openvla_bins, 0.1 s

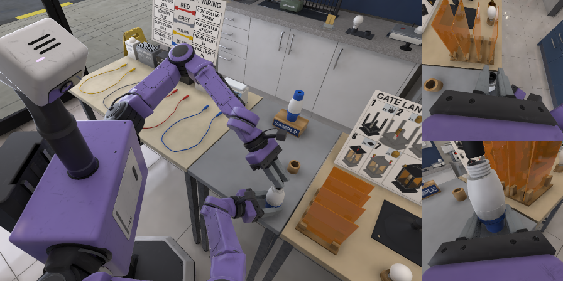R 207 206 821, 93 -1 37, 27 70 -66, 52. L 206 118 728, 56 82 12, -68 54 -50, 19. Base. Camera 769, 0 -68 -73

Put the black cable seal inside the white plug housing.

128 128 128 128 128 128 114 128 129 129 128 128 128 37 128 128 128
